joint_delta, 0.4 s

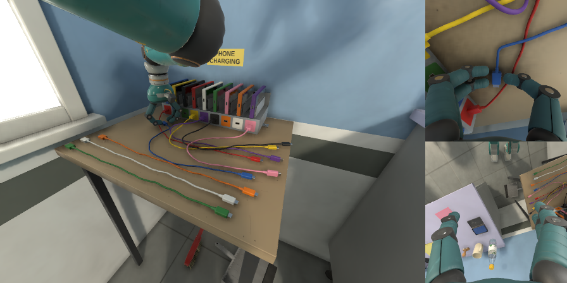R joints 117 52 -54 97 120 -115 -8, 361 -92 446, 0 0 -100, 0 100 0, 126, tips 0 -75 146, 12 74 147, -12 74 147. L joints 80 16 108 77 -71 -82 -84, 419 578 8, 1 6 -100, -100 8 0, 22, tips 0 20 129, 12 -19 130, -12 -19 131. Torso joints 477. Base. Head 46 31. Camera 171 65 254, 60 62 -52, 72 -70 0

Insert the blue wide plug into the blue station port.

L491501503490506507505499t500500500i500500500m500500500 B500500500 E499500
